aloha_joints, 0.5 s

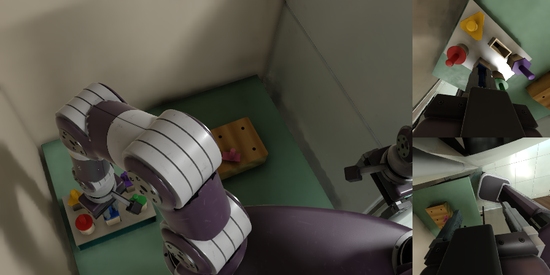R joints -14 5 25 147 0 2 79, 229 -146 314, 0 0 -100, -91 -42 0, 94. L joints 55 23 82 68 1 7 -2, 217 413 113, 0 0 -100, 81 -58 0, 16. Torso joints 886. Base. Camera -141 208 1175, 48 -1 -88, 7 -100 5
[0.962, 0.394, 1.433, 1.195, 0.022, 0.122, -0.036, 0.17, -0.240, 0.092, 0.443, 2.561, -0.003, 0.042, 1.382, 1.00, 0.886, 0.000, 0.000, 0.000]

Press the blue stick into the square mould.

[0.964, 0.462, 1.431, 1.145, 0.042, 0.105, -0.058, 0.17, -0.243, 0.093, 0.442, 2.560, -0.010, 0.045, 1.393, 1.00, 0.886, 0.000, 0.000, -0.001]
